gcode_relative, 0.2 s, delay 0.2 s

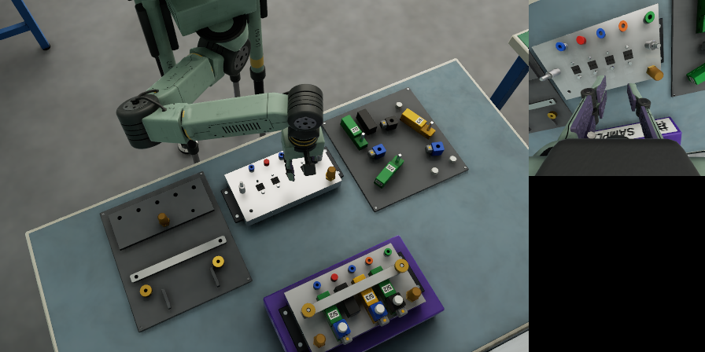R 626 28 127, 1 0 -100, 27 96 0, 35. Base. Camera 1079 -246 1149, -41 17 -90, 41 91 -2

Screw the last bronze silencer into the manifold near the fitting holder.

G91 G1 X-9.4 Y-52.6 Z0.3 A0.0 B0.0 C19.7 S34.6
